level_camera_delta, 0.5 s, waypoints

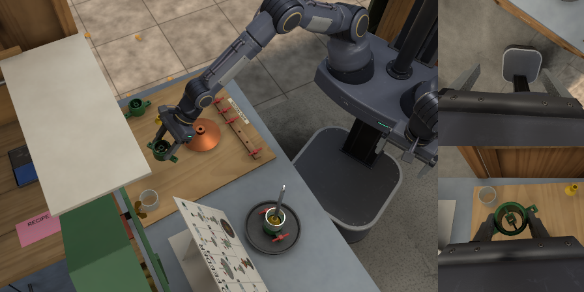R -173 1154 701, -54 76 -36, -56 0 83, 57. L 475 1005 572, 0 100 0, -78 0 62, 110. Base. Camera 1306, 0 85 52, 100 0 0

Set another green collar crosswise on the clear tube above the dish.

R645390414500440500490 L500500500500500500500 B500500500
